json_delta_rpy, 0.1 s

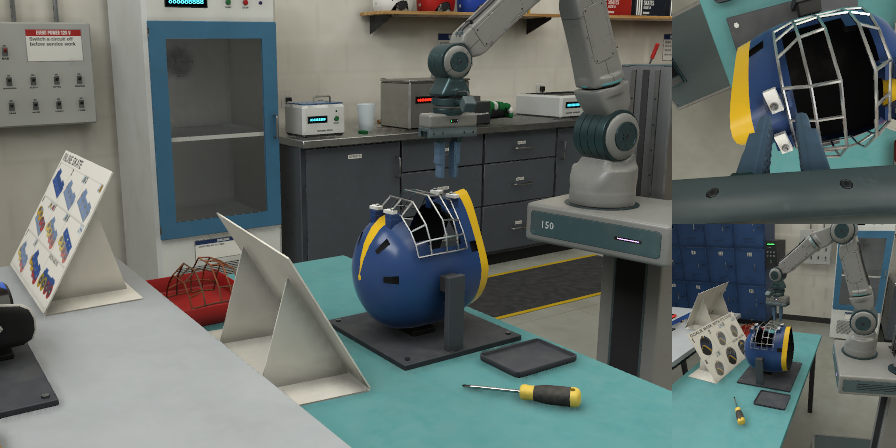R 462 -119 1090, 1 0 -100, 95 -30 1, 20. Base. Camera 1641 933 1331, -63 -75 -22, -77 64 -1

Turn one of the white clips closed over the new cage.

{"arm": {"position": {"x": -1.2, "y": 1.4, "z": -6.9}, "rotation": {"roll": 0.0, "pitch": -0.1, "yaw": 3.2}}}
